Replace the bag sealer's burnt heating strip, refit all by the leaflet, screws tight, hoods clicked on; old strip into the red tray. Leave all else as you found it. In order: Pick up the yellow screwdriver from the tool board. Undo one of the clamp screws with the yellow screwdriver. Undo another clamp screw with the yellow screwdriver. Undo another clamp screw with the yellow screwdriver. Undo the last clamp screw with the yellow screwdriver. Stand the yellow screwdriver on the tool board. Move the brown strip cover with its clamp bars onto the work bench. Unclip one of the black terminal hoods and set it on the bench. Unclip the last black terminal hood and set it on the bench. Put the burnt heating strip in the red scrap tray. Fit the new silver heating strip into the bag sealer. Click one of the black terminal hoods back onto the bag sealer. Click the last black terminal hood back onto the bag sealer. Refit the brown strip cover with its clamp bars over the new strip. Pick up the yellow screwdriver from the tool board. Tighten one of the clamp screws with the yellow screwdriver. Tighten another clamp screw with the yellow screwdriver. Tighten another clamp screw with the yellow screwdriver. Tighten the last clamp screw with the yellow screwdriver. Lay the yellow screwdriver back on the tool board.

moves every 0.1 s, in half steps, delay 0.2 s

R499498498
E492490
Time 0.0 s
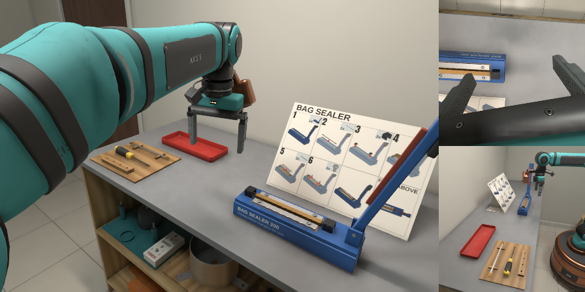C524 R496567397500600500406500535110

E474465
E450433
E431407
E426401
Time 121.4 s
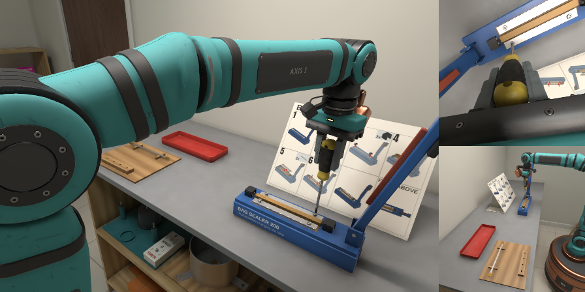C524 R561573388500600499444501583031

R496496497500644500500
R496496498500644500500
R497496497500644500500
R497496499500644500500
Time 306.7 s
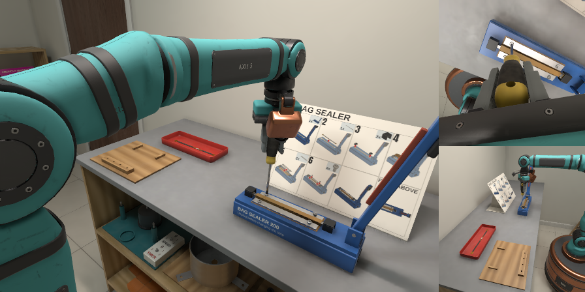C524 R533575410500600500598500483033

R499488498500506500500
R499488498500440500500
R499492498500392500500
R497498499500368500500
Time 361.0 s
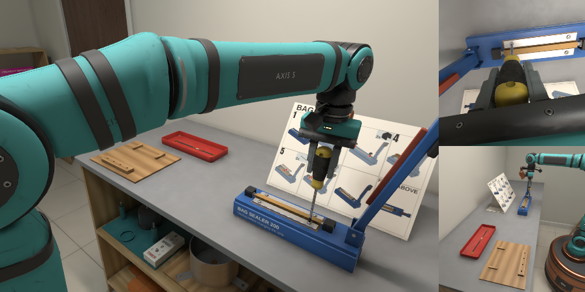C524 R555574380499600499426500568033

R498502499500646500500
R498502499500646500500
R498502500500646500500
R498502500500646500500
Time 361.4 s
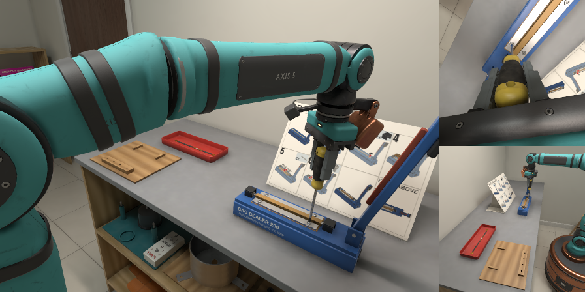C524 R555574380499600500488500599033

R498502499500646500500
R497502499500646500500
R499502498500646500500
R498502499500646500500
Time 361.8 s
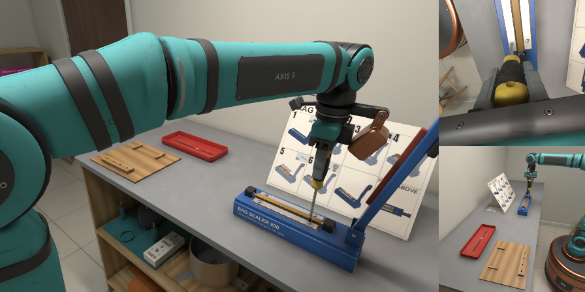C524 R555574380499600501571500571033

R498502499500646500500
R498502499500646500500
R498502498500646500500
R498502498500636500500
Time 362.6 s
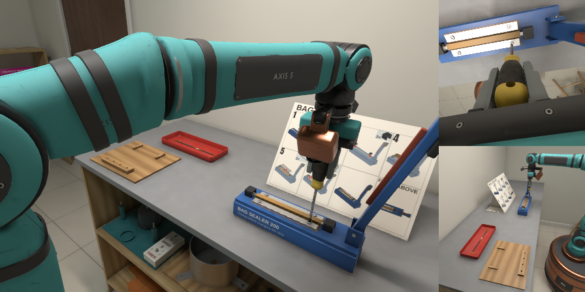C524 R555574380501600500576500435033

hold
hold
R499494499
R499488499500494500500
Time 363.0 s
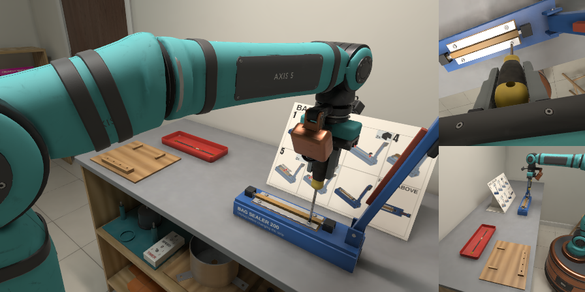C524 R555574380500600500573500432033

R499488499500456500500
R496490498501412499500
R496494498502378499500
R497498499500362500500
R497500499499358498500
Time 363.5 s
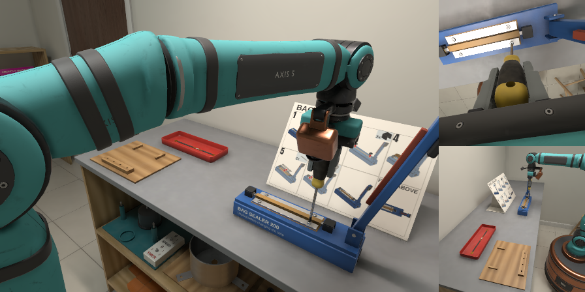C524 R555573380500600501589500455033

R498500498500356498500
R496498498500356498500
R496496499500356500500
R496496498500356500500
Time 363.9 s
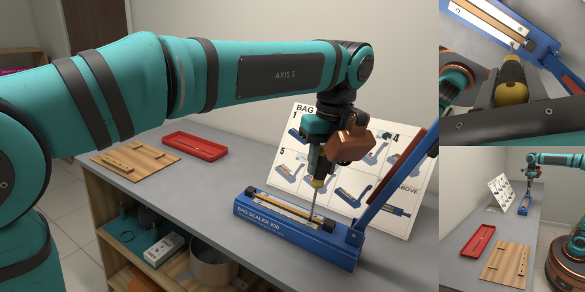C524 R555574380500600501595500532033

R497498500500356500500
R497498500501356499500
R497496499502358499500
R497496499500358500500
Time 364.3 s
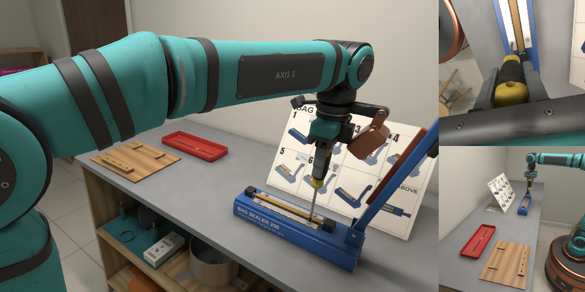C524 R555574380499600500543500590033

R498496498500356500500
R498498498500356500500
R497498497500356500500
R496496498500356500500
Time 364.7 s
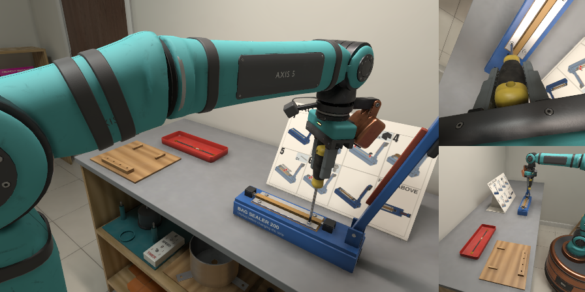C524 R555574380499600500465500594033

R497496498500356500500
R497496500500356500500
R497498499500356500500
R497498499500356500500
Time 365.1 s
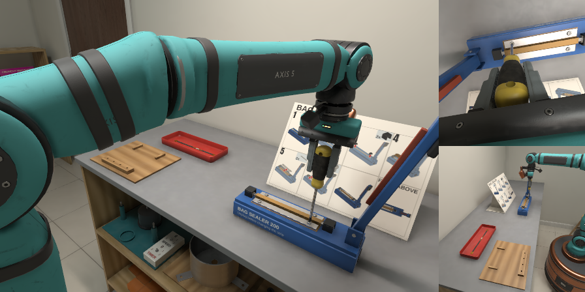C524 R555574380500600499412500548033

R498496498500356500500
R498496498500356500500
R499496497500360500500
R498500499499392502500
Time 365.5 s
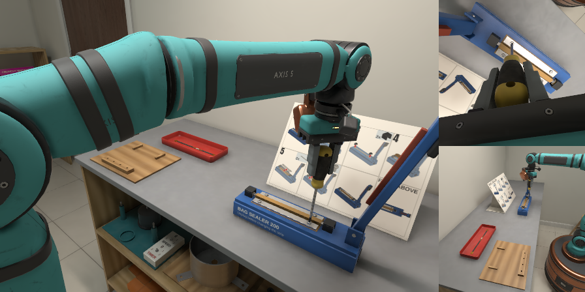C524 R555574380501600499408500460033

R498506499
R497506500500510500500
R497504500500572500500
R497504500500616500500
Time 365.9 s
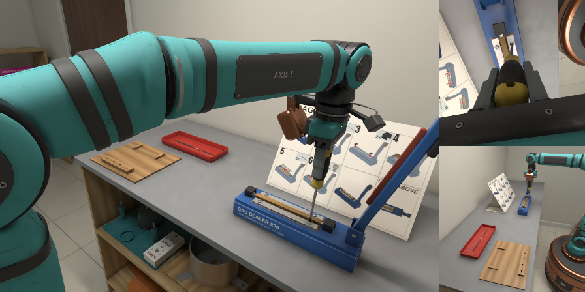C524 R555574380500600499442500419033

R497502500500636500500
R497502498500644500500
R496502498500646500500
R496502499500646500500
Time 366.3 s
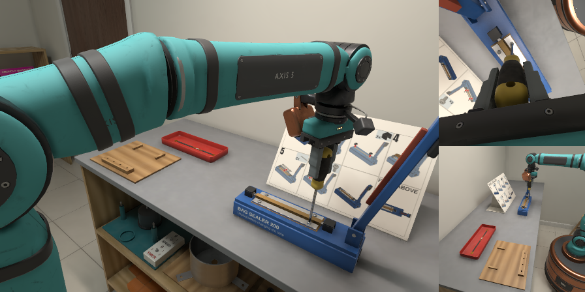C524 R555574380500600499411499455033

R498502500500646500500
R498502498500646500500
R497502499500646500500
R497502499500646500500
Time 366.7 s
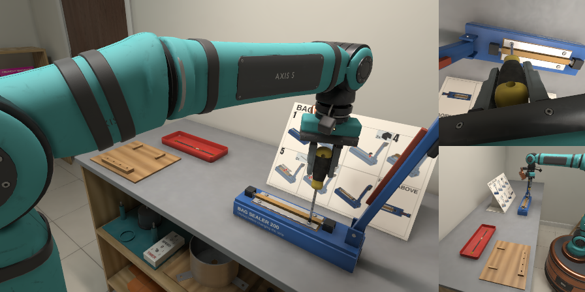C524 R555574380499600499410500543033

R497502500499646499500
R497502500500646500500
R498502499500646500500
R498502500500646500500
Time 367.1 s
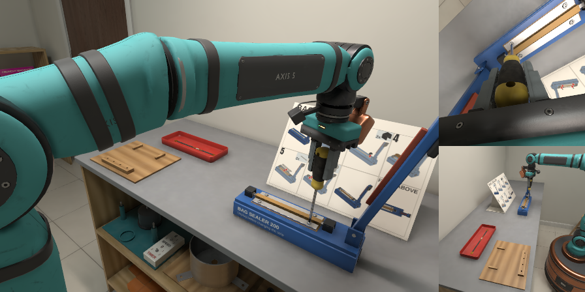C524 R555574380499600500459500591033

R498502500500646500500
R498502498500646500500
R497502499500646500500
R499502498500646500500
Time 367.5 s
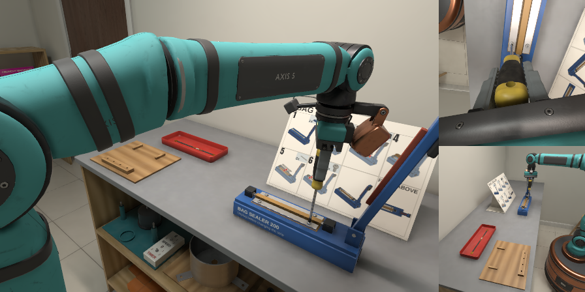C524 R555574380499600500547500588033

R499502499500646500500
R498502499500646500500
R498502499500646500500
R498502498500646500500
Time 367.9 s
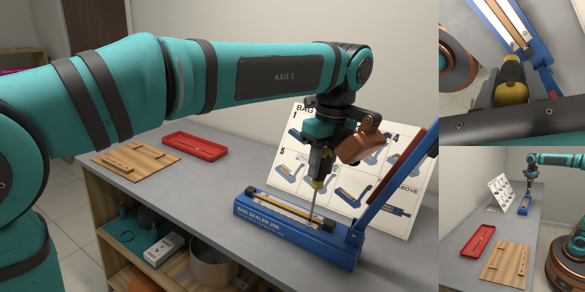C524 R555574380500600501596500527033

R498502498500646500500
R498498499500618500500
R499490498500574500500
R499488498500506500500
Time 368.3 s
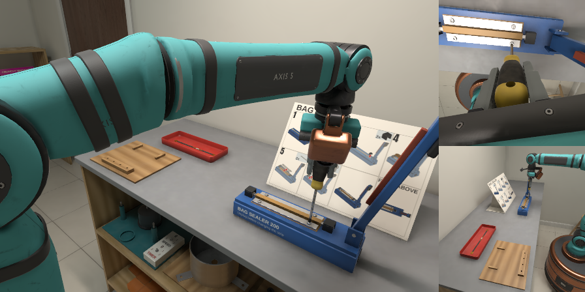C524 R555575380500600501591500458033

R499488498500440500500
R496492498500392500500
R497496500500368500500
R497500499500360500500
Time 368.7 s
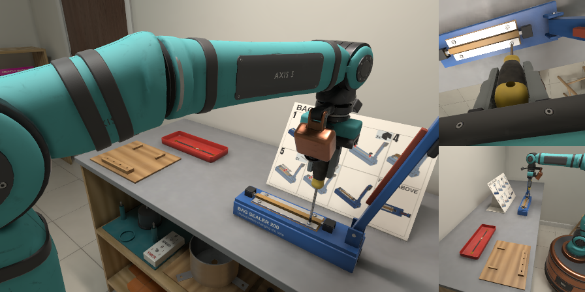C524 R555573380500600500586500448033

R498500499500358500500
R496500498500356498500
R496498499500356498500
R496496499501356498500
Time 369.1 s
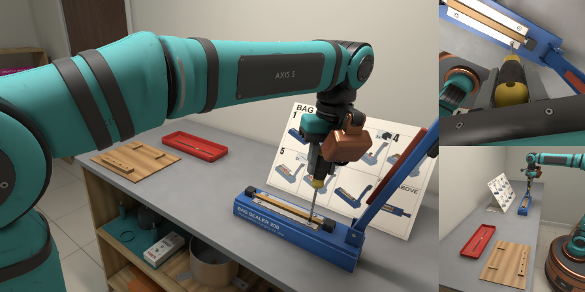C524 R555574380499600500599501514033

R498496499500356500500
R499496499500356500500
R497496500500356500500
R497496499500356500500
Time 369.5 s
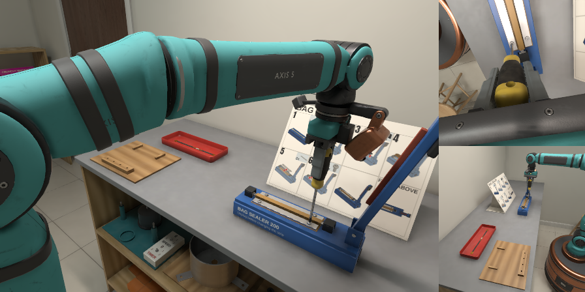C524 R555574380500600500550500587033

R496496499502356500500
R498498498502356500500
R496498497502356500500
R497498497500356500500
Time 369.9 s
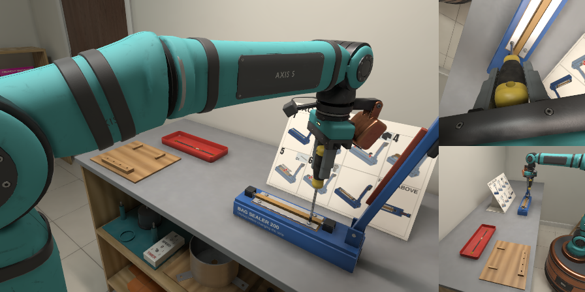C524 R555574380499600500482500598033

R497496498500356500500
R497496500500356500500
R497496499500356500500
R497498499500356500500
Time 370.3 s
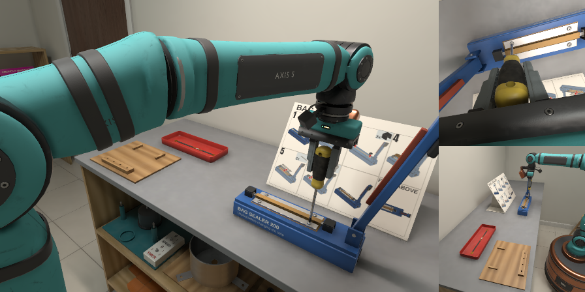C524 R555574380500600500411500546033

R498498498500356500500
R498496498500356500500
R498496498500356500500
R498498499500378500500
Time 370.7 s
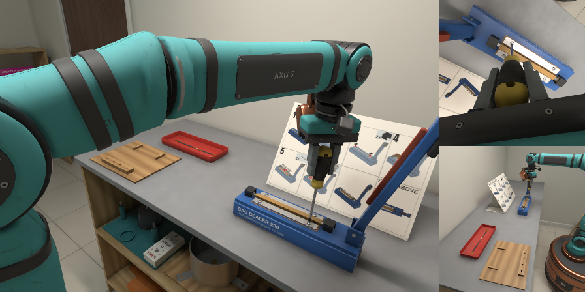C524 R555574380500600499405500468033

R498504499500420500500
R497506500
R497504500500486500500
R497502499
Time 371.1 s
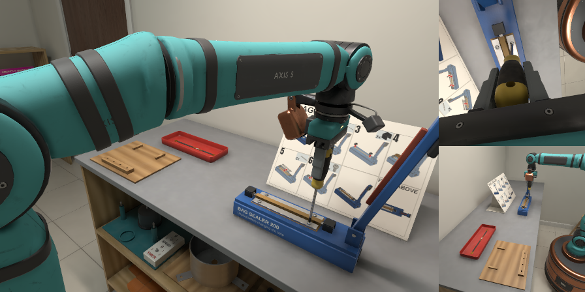C524 R555574380500600500440500420033

hold
hold
R497502499500546500500
R497502499500590500500
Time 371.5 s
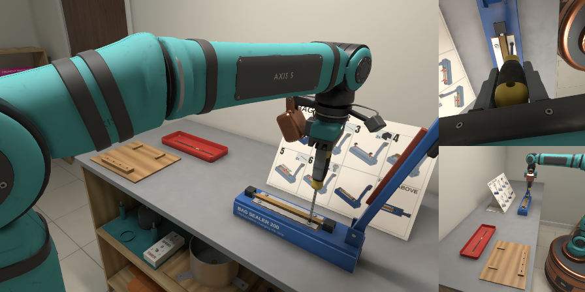C524 R555575380500600499445500416033

R497502500500628500500
R497502497500640500500
R497502498500644500500
R496502498500646500500
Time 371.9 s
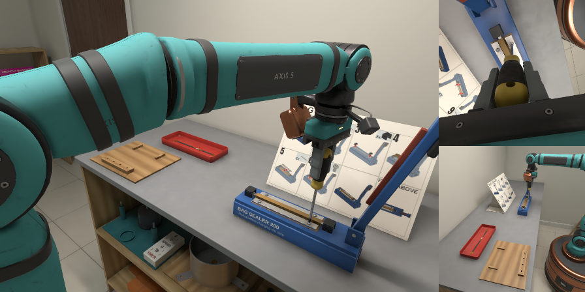C524 R555575380500600499413499450033

R496502499500646500500
R498502500500646500500
R498502498500646500500
R497502499500646500500
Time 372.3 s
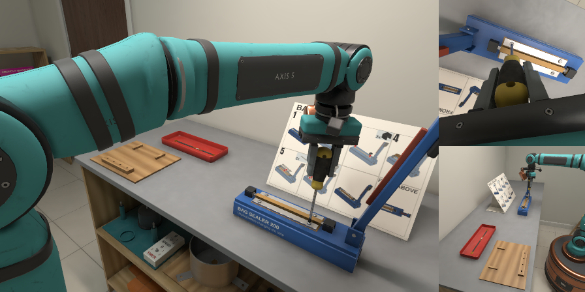C524 R555575380499600499404500527033

R497502499500646500500
R497502500500646500500
R498502499500646500500
R498502499500646500500
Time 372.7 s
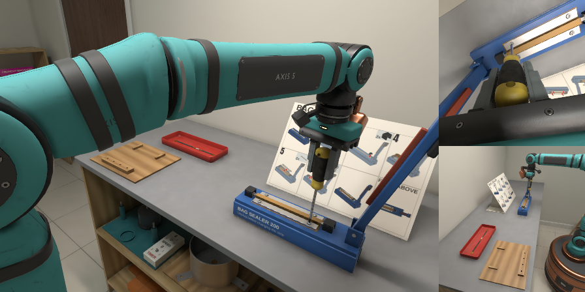C524 R555575380499600500453500588033

R498502500500646500500
R498502500500646500500
R498502500500646500500
R497502499500648500500
